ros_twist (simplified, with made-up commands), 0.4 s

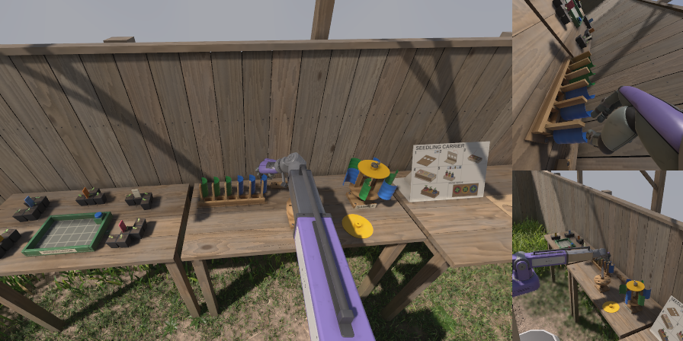R 845 -9 171, 46 -4 -89, 40 90 17, 22, tips 15 29 122, 24 66 123, 6 66 122, -9 31 78, -18 32 70. Base. Camera 41 158 875, 77 -12 -63, -15 -99 0

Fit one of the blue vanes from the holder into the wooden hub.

twist: {linear: {x: 0.014, y: 0.018, z: -0.050}, angular: {x: -0.29, y: -0.20, z: 0.62}}
gripper: {position: 0.021}
thumb: {thumb_x: 0.000, thumb_y: 0.000, thumb_z: 0.000}
index: {index_x: 0.000, index_y: 0.000, index_z: 0.000}
middle: {middle_x: 0.000, middle_y: 0.000, middle_z: 0.000}
ring: {ring_x: 0.000, ring_y: 0.000, ring_z: 0.000}
little: {little_x: 0.000, little_y: 0.000, little_z: 0.000}
cmd_vel: {linear: {x: 0.000, y: 0.000}, angular: {z: 0.000}}
